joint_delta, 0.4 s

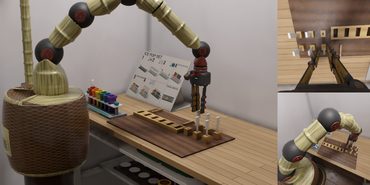R joints 23 42 13 79 0 46 -36, 671 -266 128, 1 0 -100, -23 97 0, 30. Torso joints 269. Base. Camera -406 -1923 767, 40 87 -28, 91 -42 0

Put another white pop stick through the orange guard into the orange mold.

R500509507500500483500496 B500500500
